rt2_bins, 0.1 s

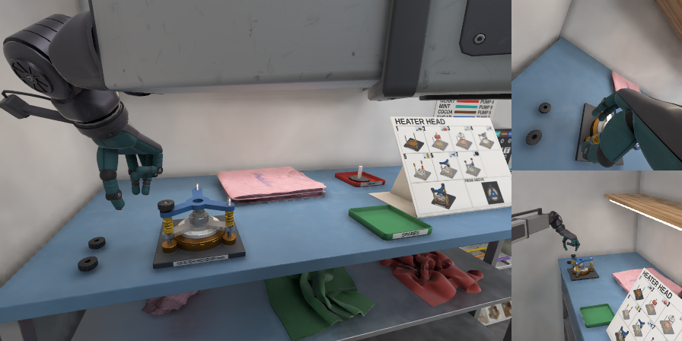R 501 565 134, -1 -1 -100, 96 -27 0, 48, tips 15 16 122, 24 79 123, 6 79 122, -9 31 77, -18 32 67. Base. Camera 72 425 291, 95 -18 -26, -18 -98 2

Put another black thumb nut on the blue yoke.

0 127 136 126 128 128 160 125 128 128 128 128 128 128 128 128 128 128 128 128 128 128 129 128 128 128
